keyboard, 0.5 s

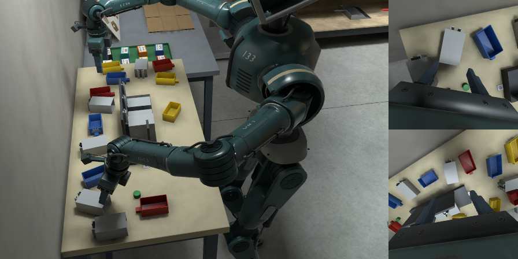R -343 774 1236, 0 100 0, 6 0 100, 78. L -259 913 739, -32 94 8, 26 0 96, 68. Base. Camera 1875, 0 67 74, 100 0 0

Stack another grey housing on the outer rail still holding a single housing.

B 21 -1 0.0
